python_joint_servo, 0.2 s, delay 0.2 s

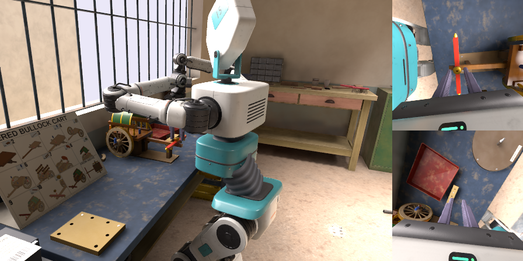R joints 110 43 -90 99 -73 101 -62, 450 -200 988, 0 0 -100, -87 -49 0, 26. L joints 94 16 -78 121 -80 99 -147, 290 18 917, 0 0 -100, 96 29 0, 38. Torso joints 276. Base. Camera -435 969 1334, 52 -80 -31, -83 -56 4
right.servo_j([1.924, 0.751, -1.573, 1.726, -1.276, 1.759, -1.075])
right.gripper.move(0.026)
left.servo_j([1.641, 0.279, -1.366, 2.105, -1.393, 1.729, -2.570])
left.gripper.move(0.038)
torso.move(0.276)
base.move(0.000, 0.000, 0.000)

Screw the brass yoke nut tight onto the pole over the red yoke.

left.servo_j([1.731, 0.304, -1.445, 2.111, -1.338, 1.641, -1.742])
